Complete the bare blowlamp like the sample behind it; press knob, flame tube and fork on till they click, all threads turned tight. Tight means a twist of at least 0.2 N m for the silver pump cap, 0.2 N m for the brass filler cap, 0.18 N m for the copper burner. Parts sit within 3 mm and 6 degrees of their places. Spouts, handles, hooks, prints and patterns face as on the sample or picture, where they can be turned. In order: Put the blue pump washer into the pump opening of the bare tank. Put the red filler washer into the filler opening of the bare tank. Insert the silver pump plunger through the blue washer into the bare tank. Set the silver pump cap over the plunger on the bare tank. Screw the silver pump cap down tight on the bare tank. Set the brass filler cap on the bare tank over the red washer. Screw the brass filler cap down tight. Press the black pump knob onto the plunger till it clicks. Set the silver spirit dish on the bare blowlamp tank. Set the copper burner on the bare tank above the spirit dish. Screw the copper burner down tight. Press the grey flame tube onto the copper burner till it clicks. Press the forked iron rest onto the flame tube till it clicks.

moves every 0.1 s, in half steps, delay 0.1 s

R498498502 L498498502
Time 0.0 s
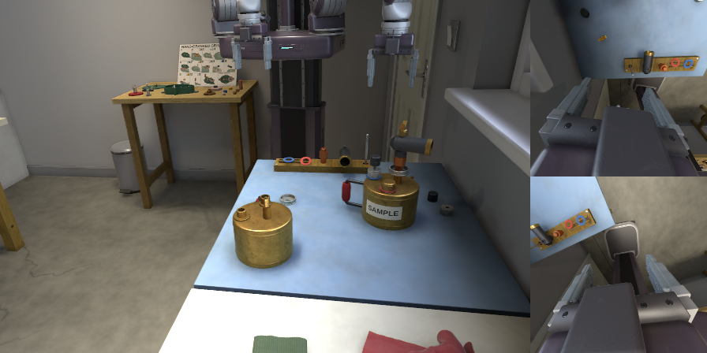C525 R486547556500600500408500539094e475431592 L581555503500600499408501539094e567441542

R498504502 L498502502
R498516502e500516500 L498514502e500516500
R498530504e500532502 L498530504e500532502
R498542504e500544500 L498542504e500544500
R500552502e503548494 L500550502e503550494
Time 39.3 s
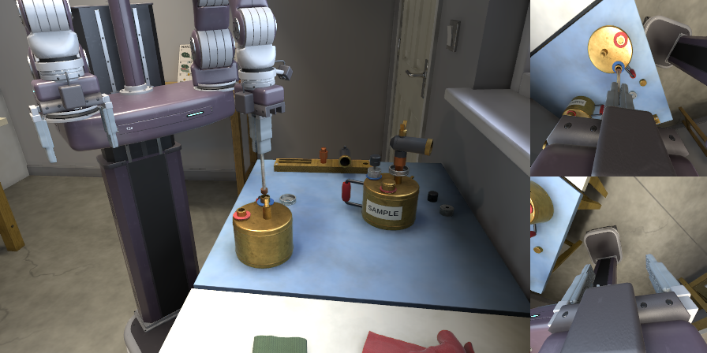C525 R413558407500600500419500441094e391448447 L494568426500600500435500576006e477461472

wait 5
L500500502
L500502500
L500504500
hold
L498504502
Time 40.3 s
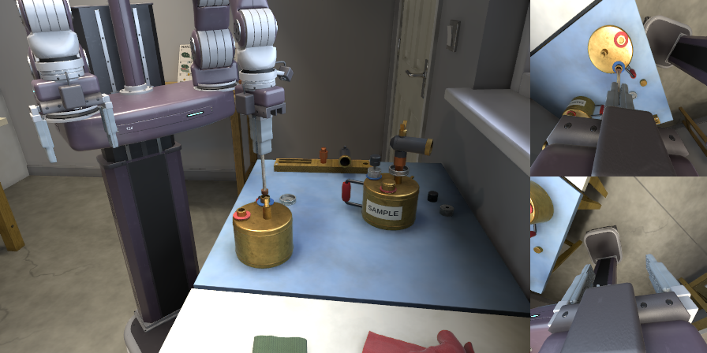C525 R413558407500600500419500441094e391448448 L494569426500600500435500576006e477461471

L498506502
L500510502
L500510502
L500510502
hold
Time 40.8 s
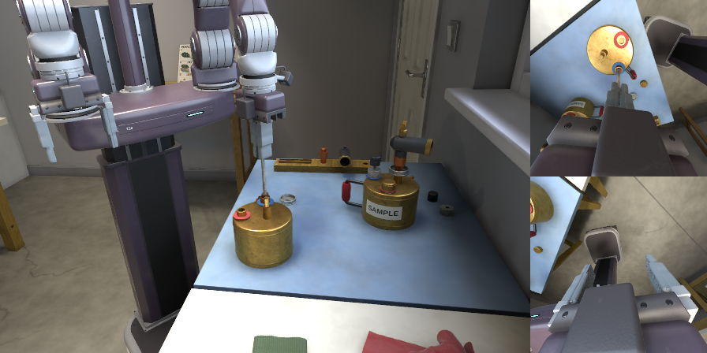C525 R413558407500600500419500441094e391448448 L494571426500600500435500576006e478462470

hold
L498500502
hold
hold
hold
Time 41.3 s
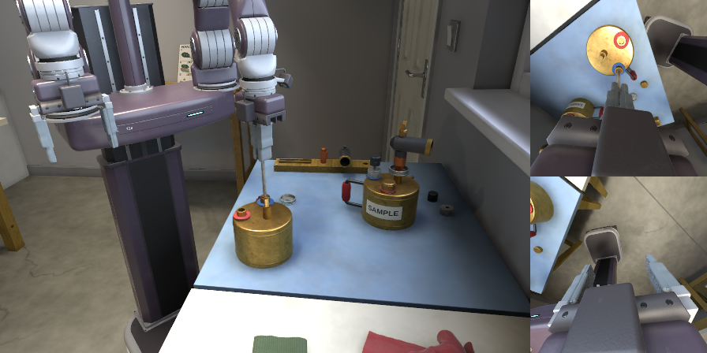C525 R413558407500600500419500441094e391448447 L494572426500600500435500576006e478463469

L500512502
L500526502
L500536502
L500540502
L500542502
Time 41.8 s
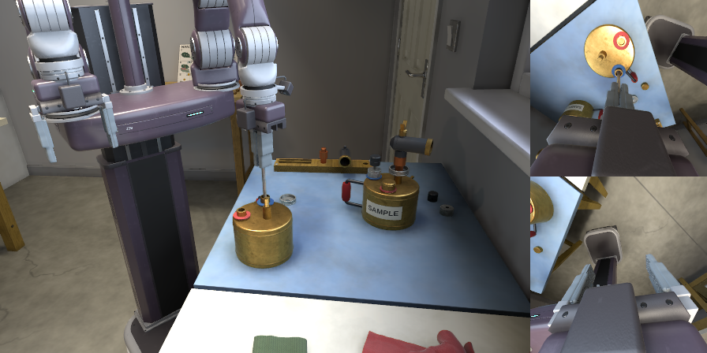C525 R413558407500600500419500441094e391448448 L494576426500600500435500576006e479465467

L500542502
L500542502
L498540502
Re500502500 L498534502e508518477
L500528502
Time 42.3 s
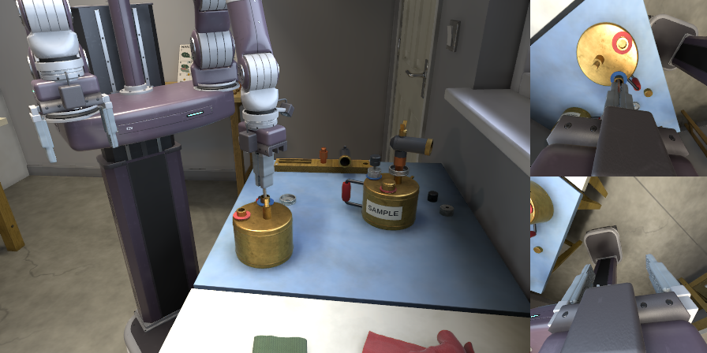C525 R413558407500600500419500441094e391448448 L494587426500600500435500576006e481472461

L500522504
L500514502
L500506502
hold
hold
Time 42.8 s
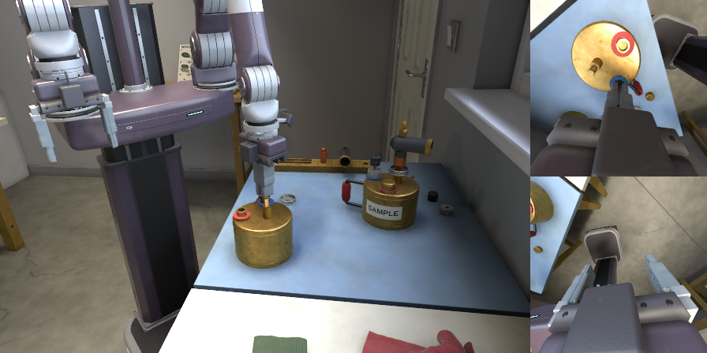C525 R413557407500600500419500441094e391448448 L494593426500600500435500576006e482475458

L500506502
hold
L498502502
L498500502500500500514
L500498502
hold
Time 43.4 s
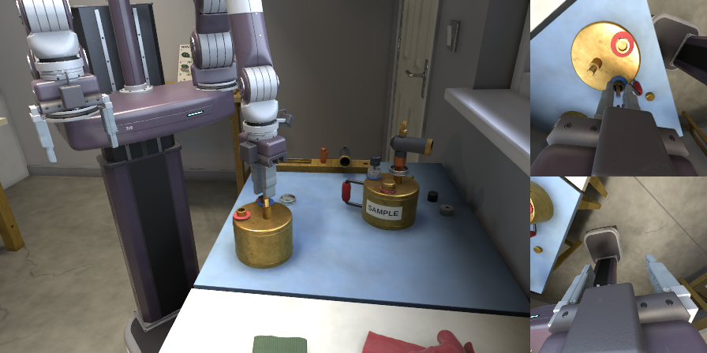C525 R413558407500600500419500441094e391448448 L494593426500600500435500576020e482475458

hold
L498494502
L498482502
L500468504
L508460513500498500500
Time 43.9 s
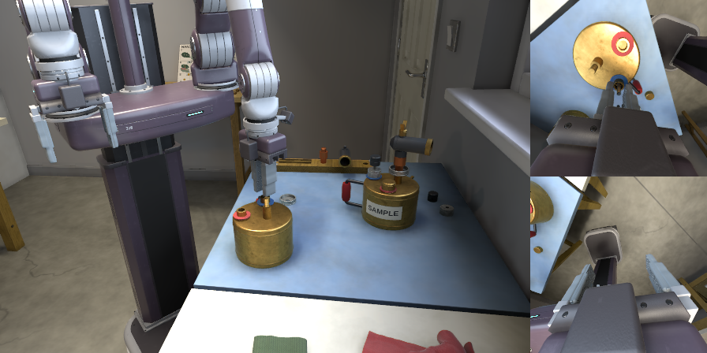C525 R413558406500600500419500441094e391448448 L494591426500600500435500576020e482474459

L519462524500494500500
L539478544500484500500
L559496564500476500526
L571506577500470500500
L573508580500468498500
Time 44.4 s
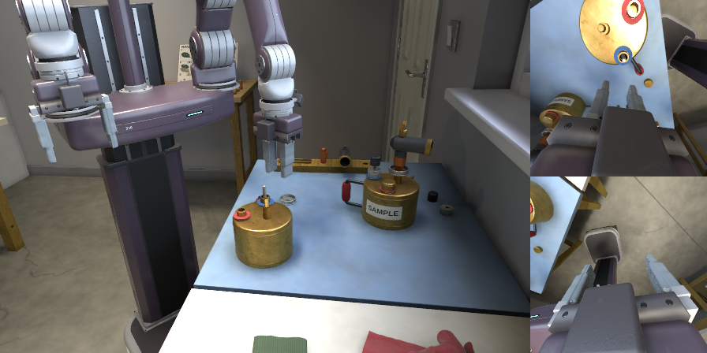C525 R413558407500600500419500441094e391448448 L502585434500600500427500568034e486468467

L575510582502468498500
L575510580502468498500
L577512580502466500500
L581516574500466500500
L588520565500468498500
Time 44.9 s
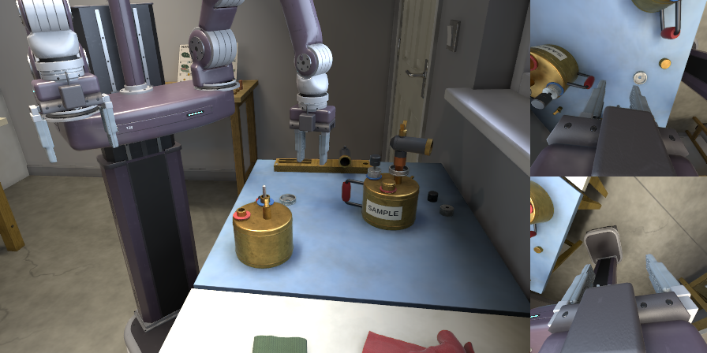C525 R413558407500600500419500441094e391448448 L525588457499600500409499541046e500468478

L593522558498470498500
L596526546488474501500
L598530535480476504500
L599534525476478503500
L602536515474480501500
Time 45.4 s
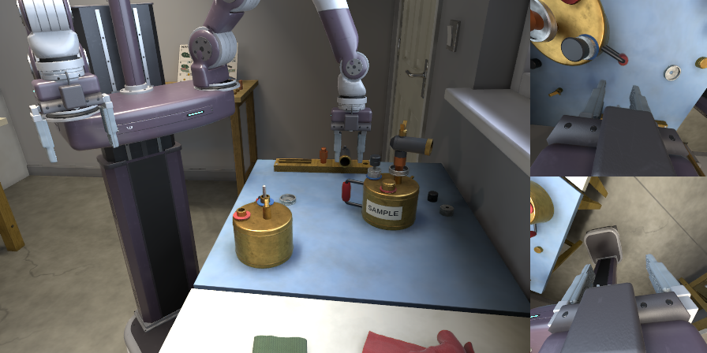C525 R413557407500600500419500441094e391448448 L550595470497599489401499517046e517477489

L605536506472480499500
L604536499472478499500
L606536490474478499500
L605536484473480497500
L604530472475478495500
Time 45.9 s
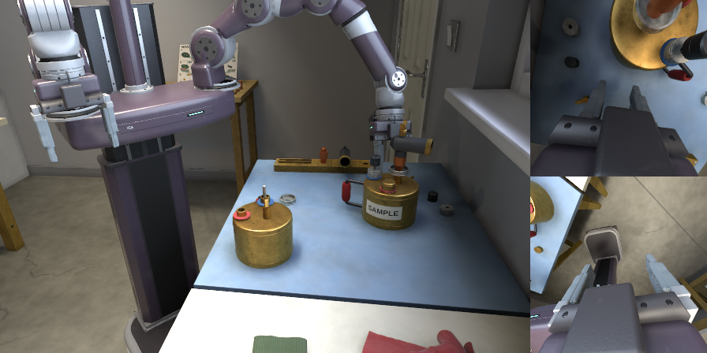C525 R414557407500600500419500441094e391448448 L576604471499594467400499500046e532496499

L598524459481474496500
L582512439490470497500
L562500423498470496500
L547492414500470496500
L533492420500472496500
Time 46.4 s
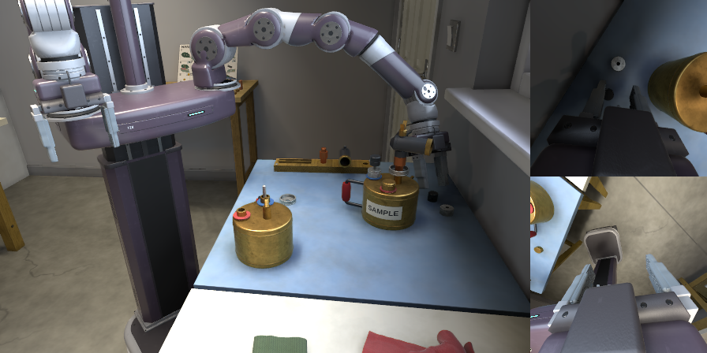C525 R414557407500600500419500441094e391448448 L600610456511590457404499474046e538517496

L519502439500480498500
L510512463500490498500
L506514481498496498500
L501508494
L498504498
